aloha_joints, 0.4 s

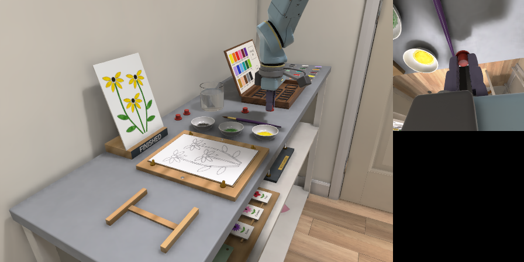R joints -14 43 -34 113 29 42 -58, 524 -85 58, 1 0 -100, 2 -100 0, 14. Torso joints 505. Camera 304 664 355, 48 -76 -44, -86 -51 -5
[-0.246, 0.743, -0.587, 1.973, 0.502, 0.729, -1.006, 0.20, 0.505]

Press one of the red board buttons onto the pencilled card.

[-0.528, 0.712, -0.618, 2.035, 0.530, 0.714, -0.785, 0.00, 0.506]
